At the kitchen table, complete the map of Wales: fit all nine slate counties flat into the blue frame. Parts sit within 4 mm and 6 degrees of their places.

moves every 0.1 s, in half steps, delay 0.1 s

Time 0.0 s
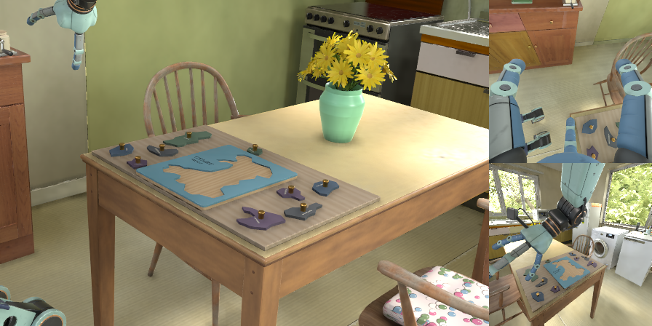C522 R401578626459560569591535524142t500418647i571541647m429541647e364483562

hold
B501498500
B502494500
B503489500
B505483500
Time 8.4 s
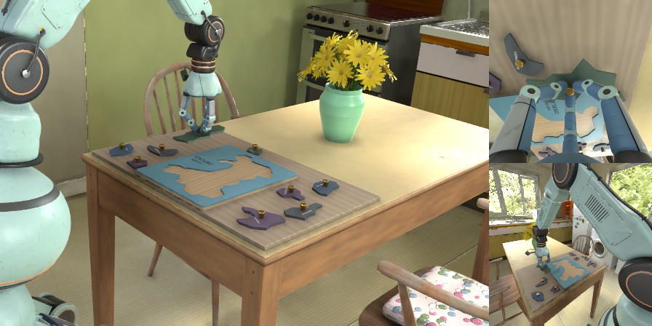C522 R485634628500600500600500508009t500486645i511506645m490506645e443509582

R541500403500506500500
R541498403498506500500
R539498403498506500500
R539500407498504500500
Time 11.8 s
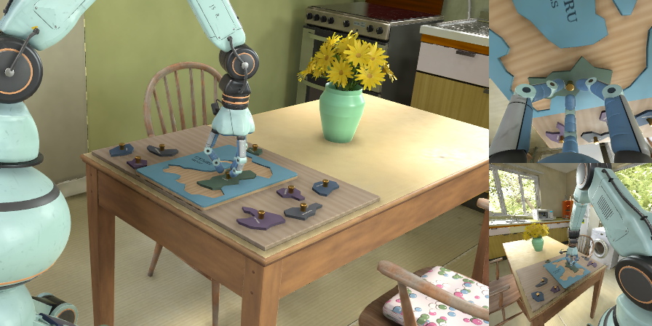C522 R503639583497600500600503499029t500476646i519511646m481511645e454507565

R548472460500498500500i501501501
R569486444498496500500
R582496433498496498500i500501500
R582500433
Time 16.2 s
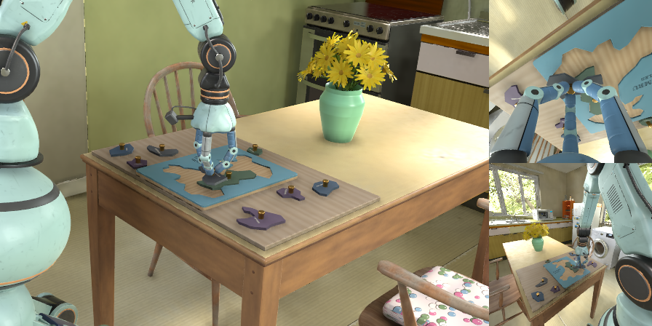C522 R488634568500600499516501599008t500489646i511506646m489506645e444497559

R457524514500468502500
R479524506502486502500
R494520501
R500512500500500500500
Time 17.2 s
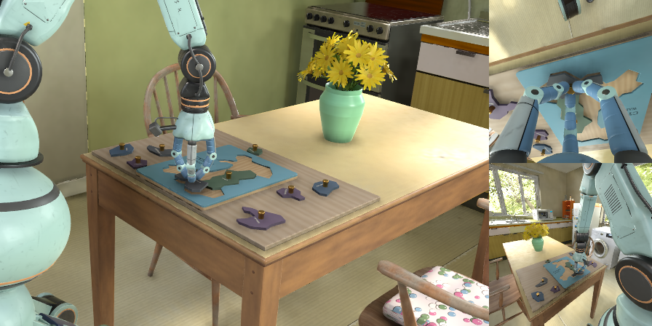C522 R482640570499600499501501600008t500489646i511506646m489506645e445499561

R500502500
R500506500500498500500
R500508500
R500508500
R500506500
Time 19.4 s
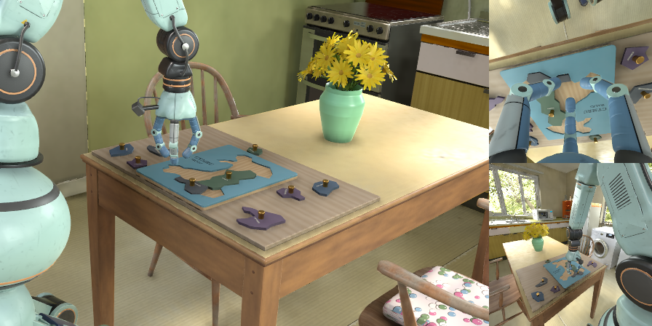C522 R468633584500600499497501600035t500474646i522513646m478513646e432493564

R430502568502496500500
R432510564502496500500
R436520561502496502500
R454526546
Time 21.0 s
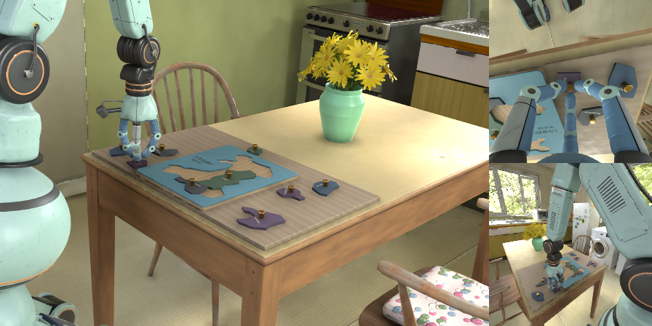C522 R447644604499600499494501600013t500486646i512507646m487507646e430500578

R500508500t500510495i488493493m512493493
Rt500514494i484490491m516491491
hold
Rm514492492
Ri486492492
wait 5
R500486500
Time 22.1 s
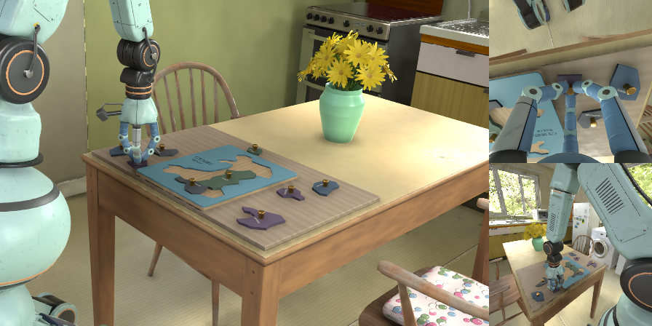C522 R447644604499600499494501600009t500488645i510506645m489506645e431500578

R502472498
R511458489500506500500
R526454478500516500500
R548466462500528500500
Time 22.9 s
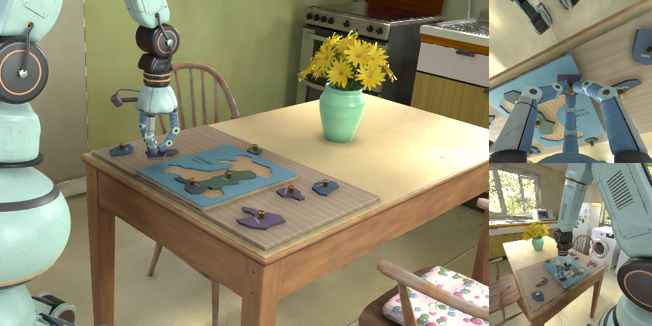C522 R463634590499600500527501596008t500488645i510506645m489506645e433494565

R576500435498546498500
R576500435498546498500
R574502436500546500500
R574504436500544500500
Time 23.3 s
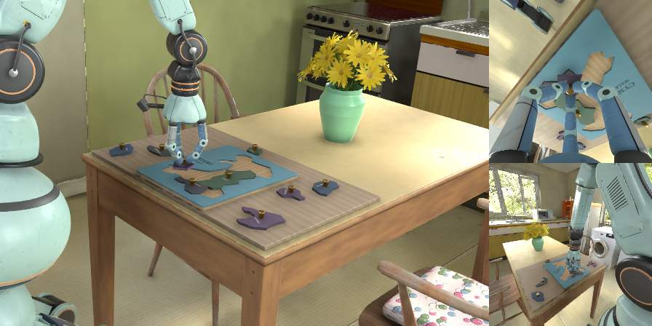C522 R480634576499600500559501581008t500488645i510506645m489506645e441496561

R570508440498542500500
R554516457498532498500
R533524473498520498500
R513524487498510500500
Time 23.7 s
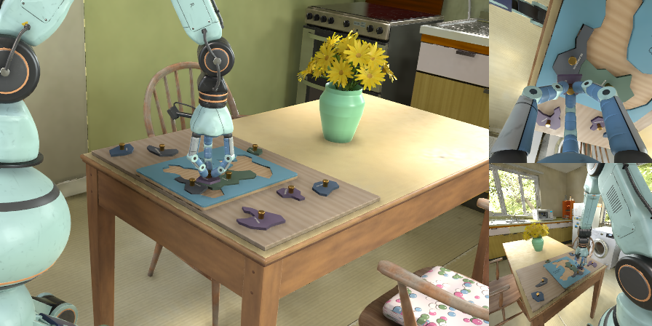C522 R493637565499600501579501562008t500488645i510506645m489506645e449500558

R505520494
R502512500500500498500
R500506502
hold
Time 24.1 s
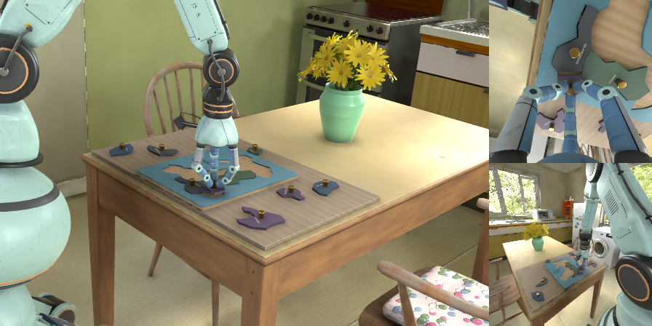C522 R494640564499600500581501559008t500488645i510506645m489506645e452502558

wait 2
R500500500
R498504500
R498506500
R500508500
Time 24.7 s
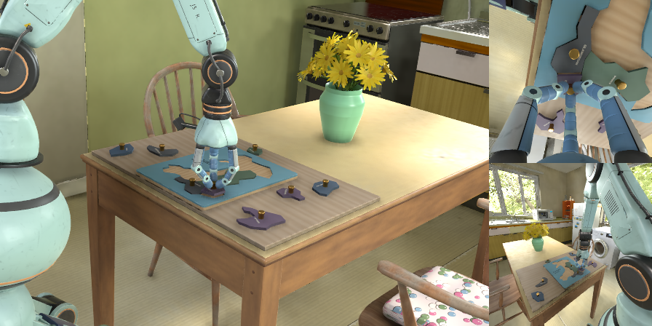C522 R494641564499600500581501559008t500488645i510506645m489506645e452502558

R500508500
R500508500
R500506500
hold
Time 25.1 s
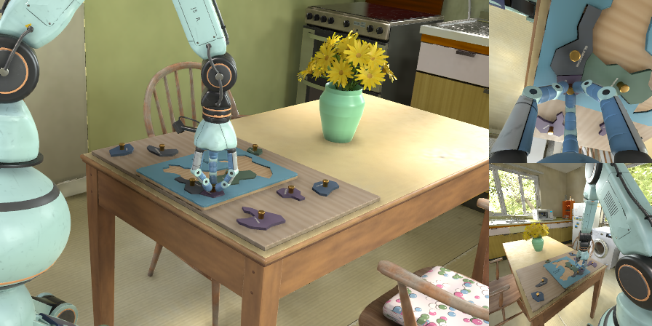C522 R494643564499600500581501559009t500488646i510506645m489506645e453503559

hold
R500500500t500506497i493496496m507496496
Rt500499500i499500500m501500500
R500498500t500498500i502501500m498501500
R500494500t500496500i504502500m497502500
R500486500t500489500i510505500m491505500
R500474498i510505500m490505500
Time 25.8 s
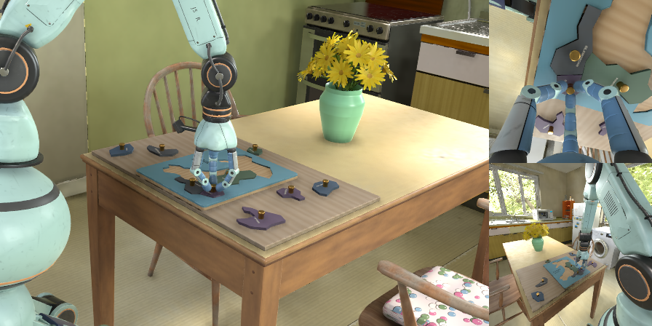C522 R494642564499600500581501559015t500485646i513508646m487508645e452502558

R509466489500498500500i508504501m493504501
R522462478
R544472462500496500500
R559486447500494500500t500499501
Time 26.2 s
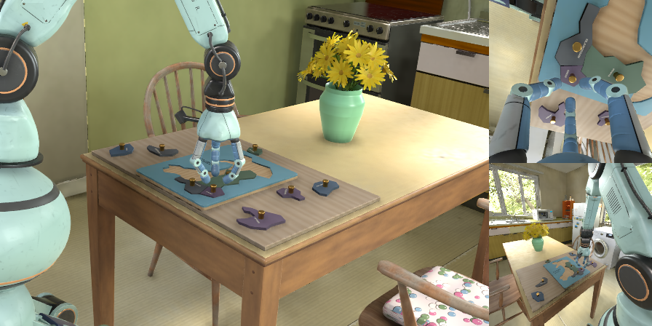C522 R497634561499600500580500560034t500475646i522512646m479512646e450500555

R566496438498492500500
R568502436498492500500
R568510438500492500500
R561520443500494500500
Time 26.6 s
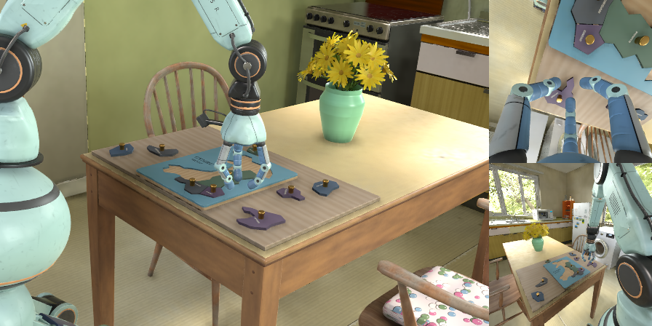C522 R512634547499600500576501565035t500474647i522513646m478512646e459505549

R544524458498496500500
R526524476
R511516491
R502508498500498498500
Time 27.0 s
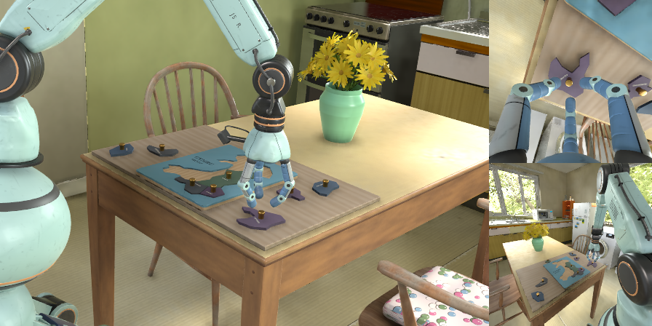C522 R520639539498600500574502567035t500474647i522513646m478512646e465510546

R500502500
hold
hold
R498512500t500513499i490494500m510494500
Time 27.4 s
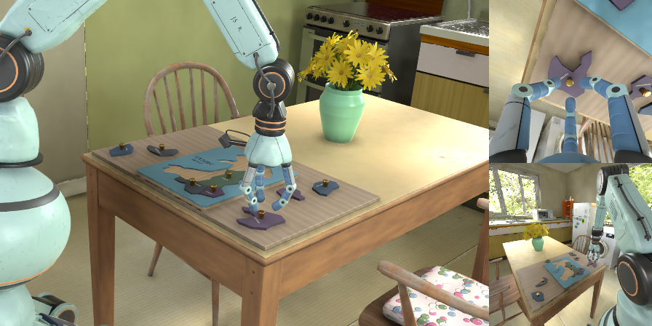C522 R520639539499600500574501567035t500474647i522513646m478512646e465510546

R498522502
R500524502t500513500i489494500m510494500
R500520500t500502500i497498499m503498499
R500514500t500504498i494496496m506497496
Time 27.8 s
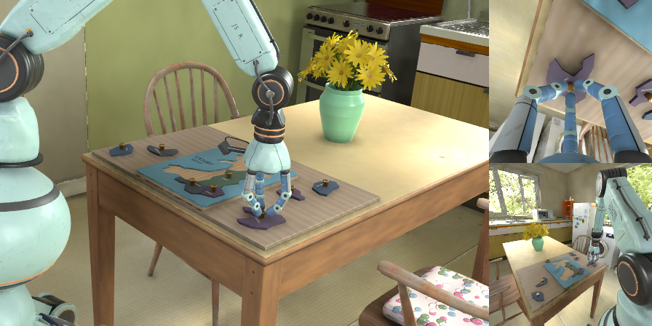C522 R520644539499600500574501567011t500488647i512507647m488507646e467512546

Rt500504497i494496496m506497496
R500506500t500507496i492495496m508496496
Rt500508497i491495497m508495497
Rt500508497i490494496m509495496
Rt500509496i489494494m510494495
Rt500510495i488493493m511494494
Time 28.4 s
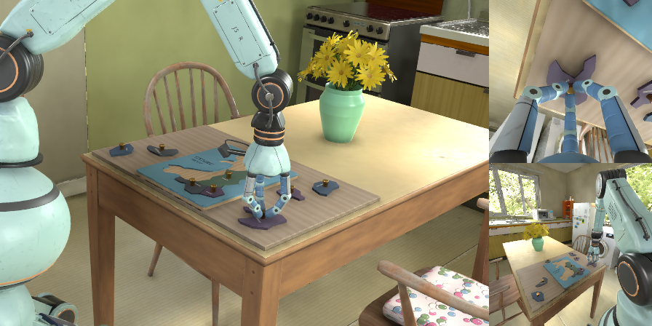C522 R520644539499600500574501567008t500489646i511506645m490506645e468513546

Rt500511495i487492493m512493494
Rt500511494i487492492m513493492
hold
Rt500512494i486491492m514493492
hold
R498502500
R498490500
R498474502
R497456516500498500500t500508496i490493495m509495496
R495446536500494500500
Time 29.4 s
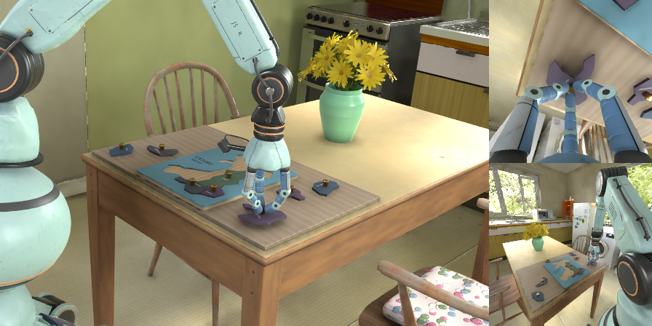C522 R520639541499600500573501568008t500489646i511506646m489506645e465510546

R488460567500488500500t500509495i489492493m510494494
R484480593500482500500t500511494i487491491m512493492
R482492605500480500500t500512493i485491490m514492491
R482498605500480500500
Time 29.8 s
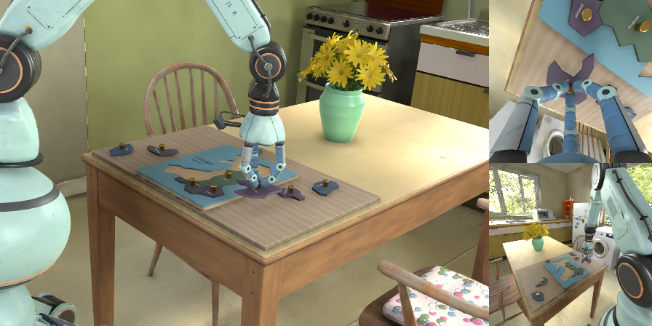C522 R517633559499600500565501576008t500489646i511506646m490506645e459506554

R480500607500478500500m513492492
R480500607502480500500t500512494i486491491
R480498607502480500500
R480498609502478500500
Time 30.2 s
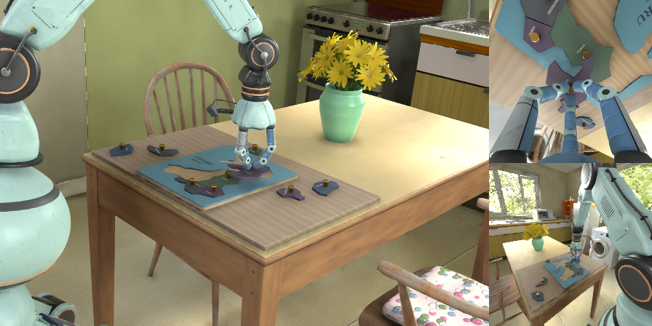C522 R513633582499600499552501585008t500489646i511506646m490506645e456508564

R480502607502480500500
R483506599500482500500
R485516575500486500500
R492524547502490500500
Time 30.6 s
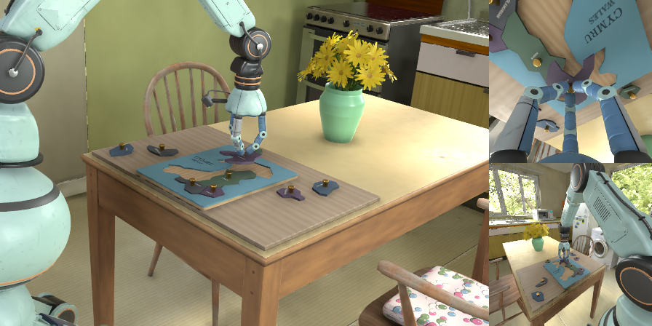C522 R509635603500600499540502592008t500489646i511506646m490506645e454512573

R496524522
R499520506
R500512500
R500504498
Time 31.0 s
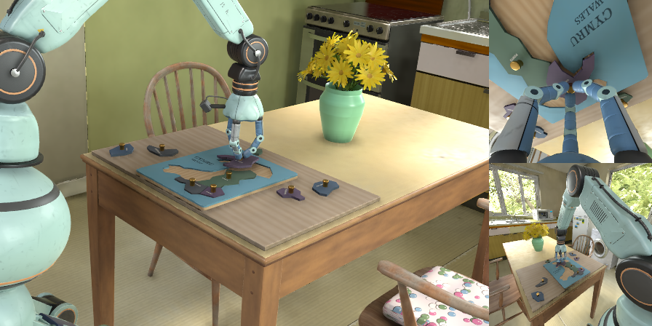C522 R509640606499600499538501593008t500489646i511506646m490506645e456515576

R500500498
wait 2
R500500500
R500504502500504500500
R500506502500506500500
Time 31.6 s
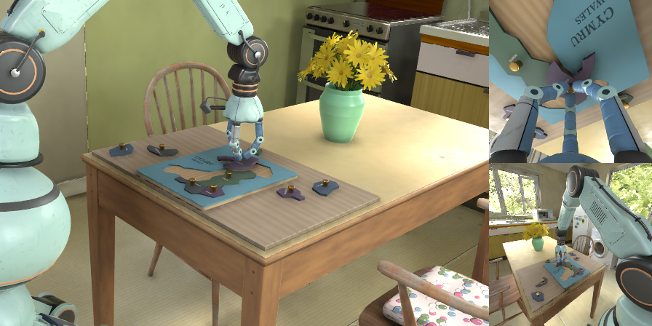C522 R509640606499600500539501592008t500489646i511506646m490506645e456515576

R500508500
R500508500
R500506500
R500504500
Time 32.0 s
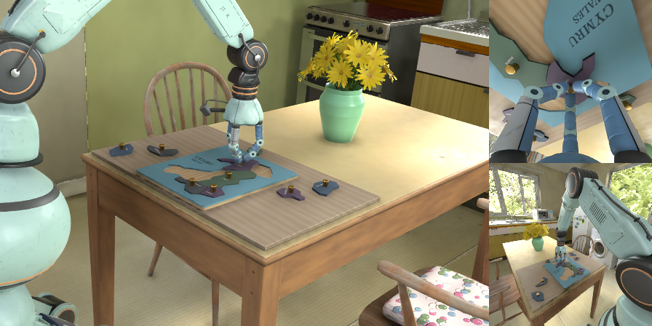C522 R509642606499600500540501592008t500489646i511506646m490506645e457516576

hold
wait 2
Rt500506497i493495496m507496497
R500496500t500501500i499500500m501500500
Rt500498500i502501500m498501500
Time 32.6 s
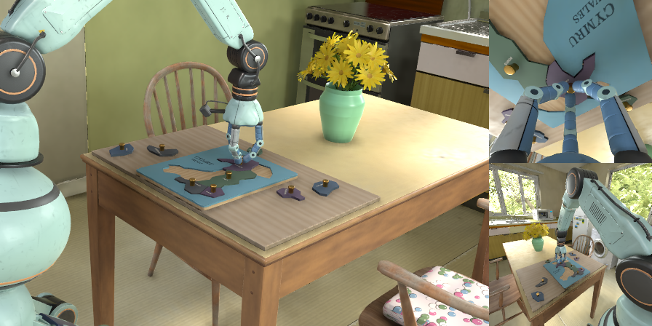C522 R509642606499600500540501592009t500488646i511506646m489506646e457516576

R500494500t500496500i503502500m497502500
R500484500t500489499i509505499m491505499
R500474502t500486500i511506500m489506500
R505466516500498500500t500490500i509505500
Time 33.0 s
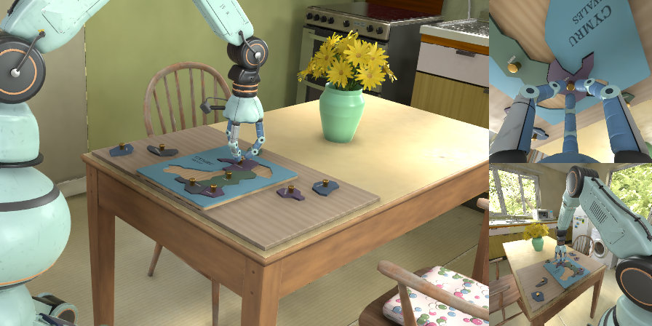C522 R509639606499600500540501592026t500478646i518510646m482510646e456514575

R511462537i505503501m495503501
R522472568500496500500
R532490595500492500500
R535508606500492500500m500501500
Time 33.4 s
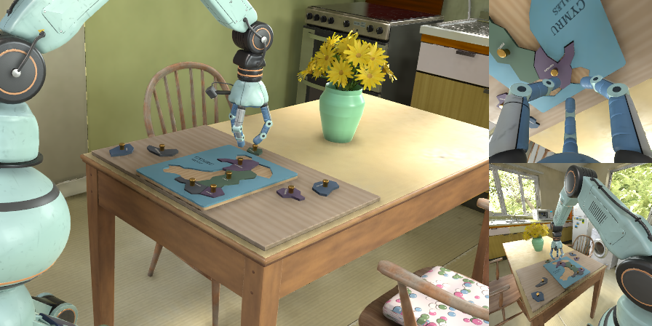C522 R513633620499600499537501593037t500474646i523513647m477513646e456519580

R533520601500492500500
R524526572500494500500
R512528543
R506520519
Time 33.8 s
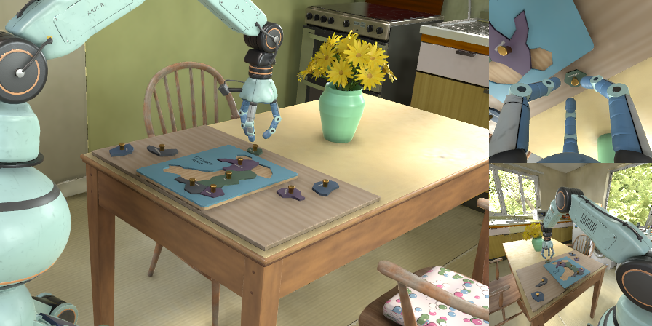C522 R518638636499600498533502594037t500474646i523513647m477513646e461533589

hold
R500502500
hold
hold
R500512500t500511500i489494500m510494500
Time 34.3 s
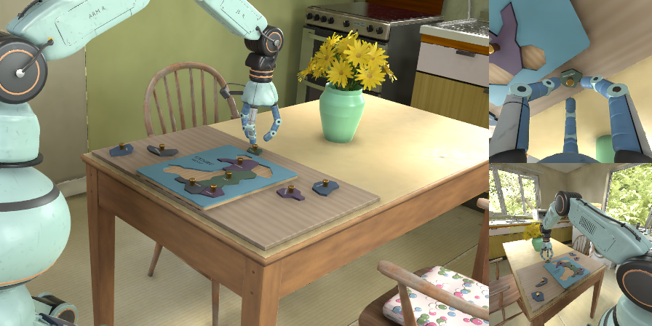C522 R519639637499600499533501594037t500474646i523513647m477513646e461534589

R500524500
R500526502t500511500i489494500m510494500
R500520502t500501500i497498499m502499499
R500512500t500505498i492496496m507496497
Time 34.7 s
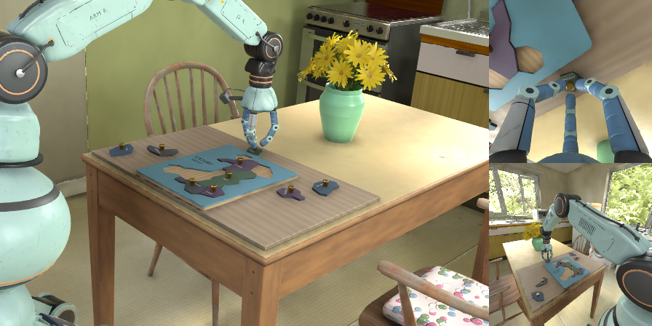C522 R519644637499600499533501594015t500485646i513508647m487508647e462537590

R500508500t500510495i487493492m512493493
Rt500514494i484491491m516491491
hold
Rt500511495
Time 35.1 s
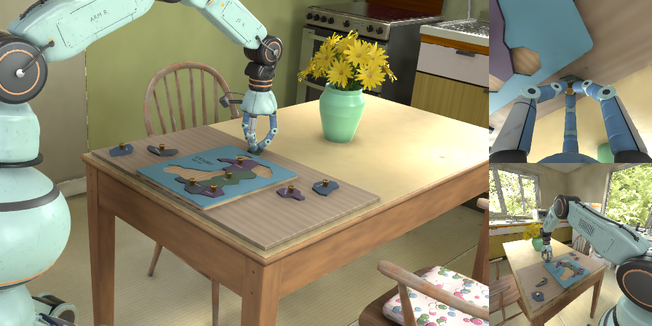C522 R519645637499600499533501594008t500487645i510506645m490507645e462537590

hold
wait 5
R500486500
R500470498500502500500
R498456496500512500500
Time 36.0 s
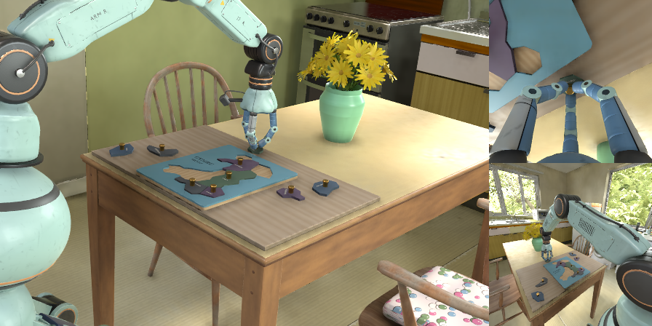C522 R519642637499600499534501594008t500487646i510506645m490507645e461535590

R497452494500524500500
R495464490500546500500
R495480486500564500500
R493494483500572500500
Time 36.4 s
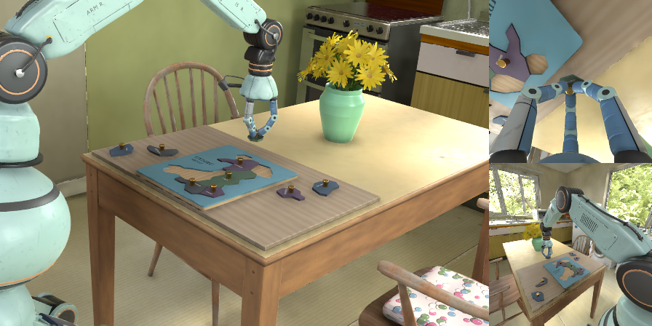C522 R518634635499600499562501578008t500487646i510506645m490507645e459529587

R493498483500578500500
R493500483500578500500
R493500483500576500500
R493500483500578500500
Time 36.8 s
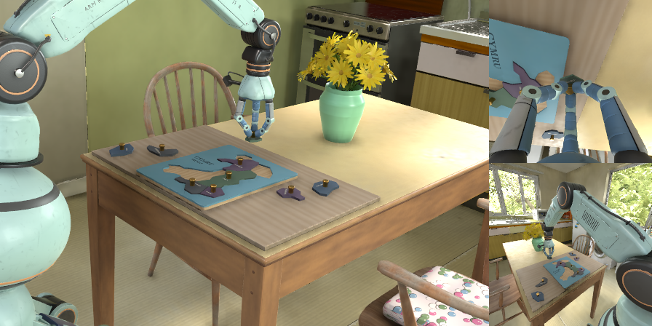C522 R516634631500600499595501531008t500487646i510506645m490507645e458526585

R493500483500578502500
R493500483500576502500
R493500483500578500500t500511494i487491492m513491492
R493500483500578500500
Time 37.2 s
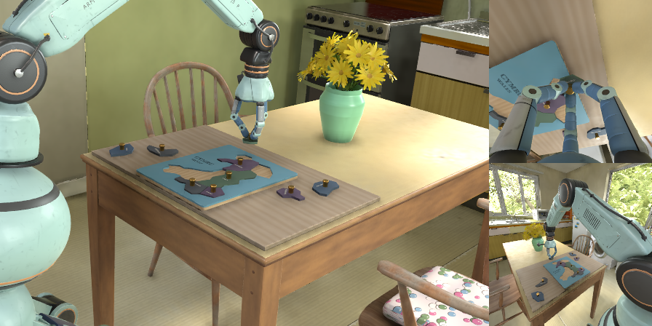C522 R515634628499600499596501473008t500487646i510506645m490506645e458523584

R493500483500578500500
R494500481500578500500
R494498481500578500500
R493500483500578500500
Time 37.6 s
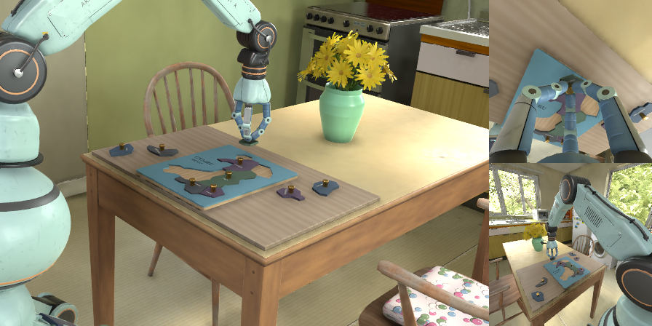C522 R513634624499600500565500424008t500487646i510506645m489506645e457521582

R493500483498578500500
R493502483498576500500
R493506485500570500500
R495516488500554500500
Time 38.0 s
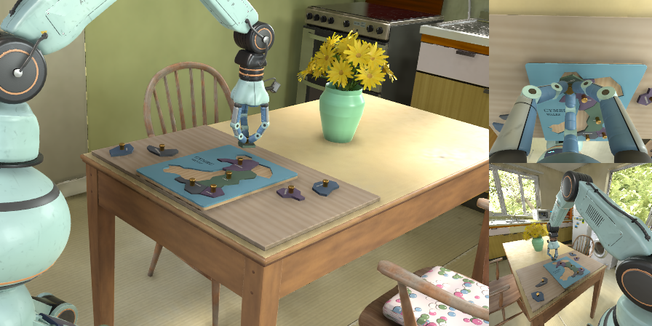C522 R512635620499600499513500401008t500487646i510506645m489506645e456519581

R497524492500534500500
R498526498500516500500
R500520500
R500512500
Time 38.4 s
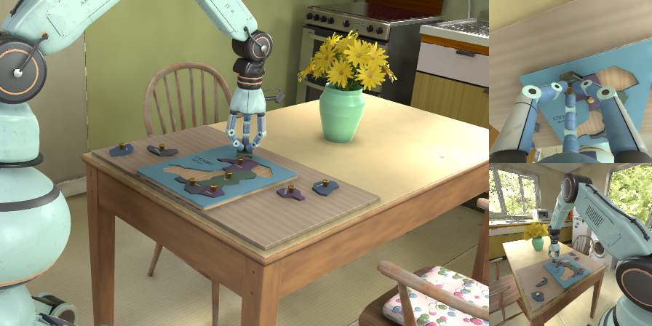C522 R511640619499600499497499400008t500487646i510506645m489506645e457521581

hold
R500502500500500500500
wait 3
R498500500
R498504500
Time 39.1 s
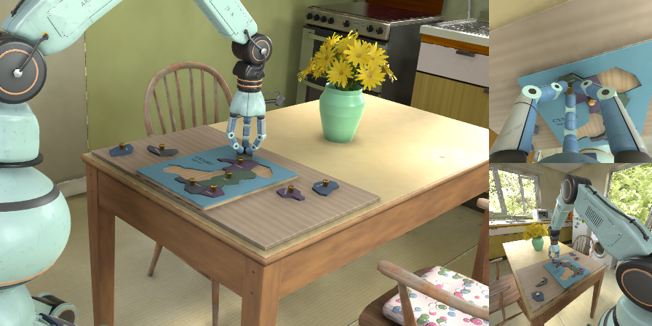C522 R511641619499600499497499400008t500487646i510506645m489506645e458521581

R498506500
R498508500
R500508500
R500508500
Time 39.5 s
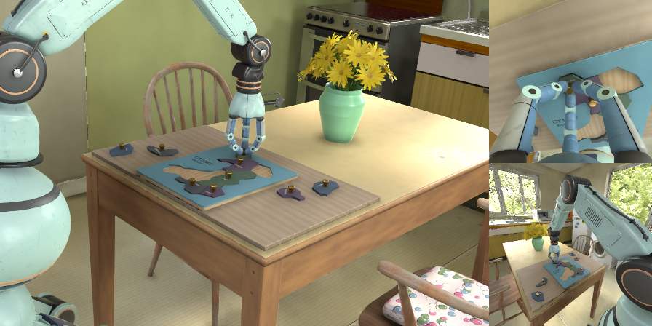C522 R511642619499600499497499400008t500487646i510506645m489506645e458522582

R500506500t500512494i488491492m513493493
hold
hold
R500500500t500506497i494495496m507496496
R500498500t500499500i499500500m500499500
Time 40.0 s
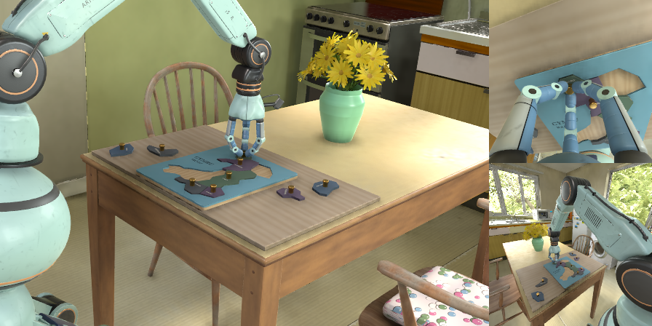C522 R511643619499600499497499400008t500487646i510506645m490506645e458522582

R500496500t500498500i502501500m498501500
R500494500t500496500i503502500m496502500
R500486500t500490500i511506500m491506500
R502474498t500489500i512507500m490506500
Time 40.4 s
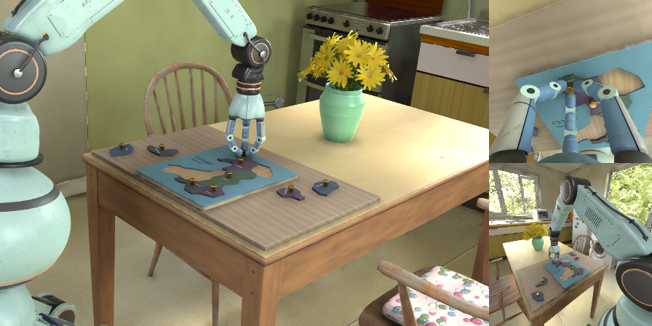C522 R511642619499600499497499400015t500484646i512507645m487508645e457521582

R511466491i509505501m492505501
R526462480500498500500
R547472466500496500500t500499501m498501501
R567486452500494500500
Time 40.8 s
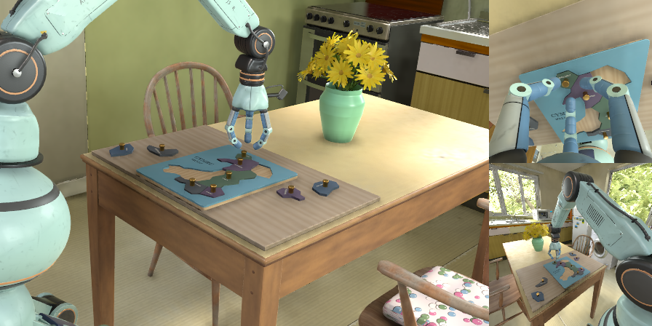C522 R515634616500600500498500400036t500474646i522513646m478513646e458519578

R577496443500494500500
R582498441500494500500
R579500443500494500500
R577500443500494500500
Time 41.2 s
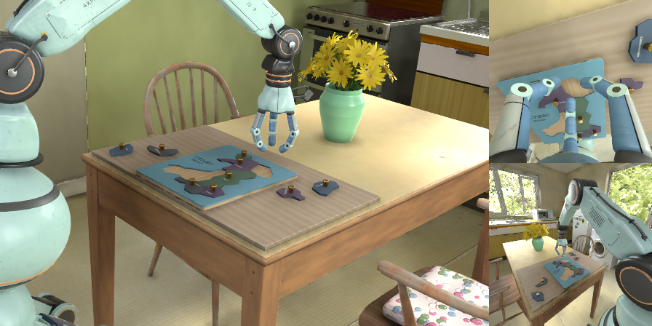C522 R532633604499600500503500400036t500473647i522513646m478513647e467525572

R579502443500492498500
R579504443500492498500
R575510445498494500500
R569518448498496500500
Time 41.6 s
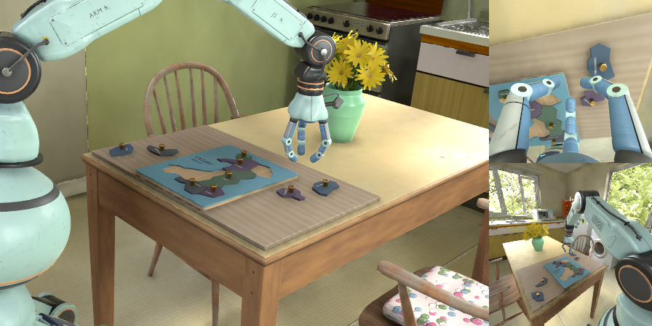C522 R549634591499600500508500400036t500473647i522513646m478513647e477535566

R552524462500496498500
R530524479
R513518491
R504510498
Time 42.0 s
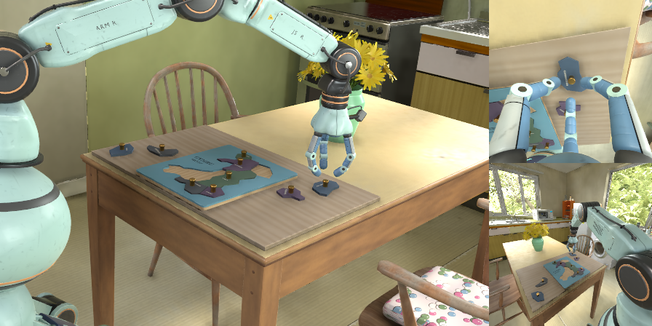C522 R559639584499600500510500401036t500473647i522513646m478513647e482543563

hold
hold
hold
hold
R498510500t500513500i490494500m510494500
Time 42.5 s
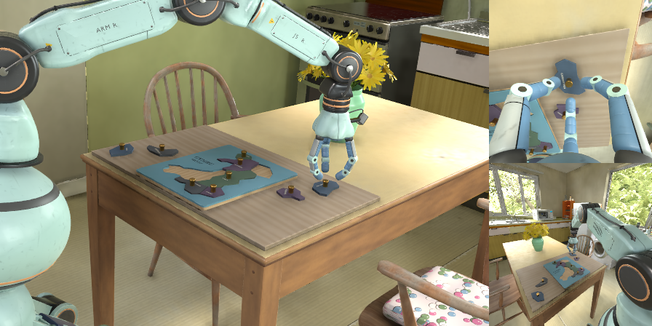C522 R559639584499600500510500401036t500473647i522513646m478513647e482543563

R496522500
R498524502t500513500i490494500m511494500
R500520502i495497500m505497500
R500514500t500502500i495497500m505497500
